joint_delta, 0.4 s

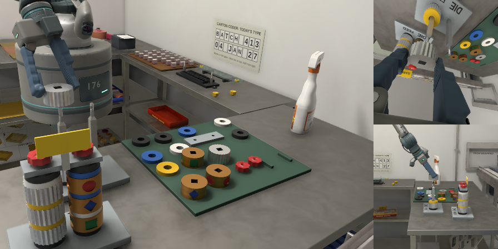R joints 49 29 112 68 27 -96, 507 -388 243, 60 -4 -80, 18 98 9, 59. Torso joints 249. Camera 1083 -844 477, -48 78 -41, 83 55 7

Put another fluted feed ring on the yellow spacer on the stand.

R499544509605482384486
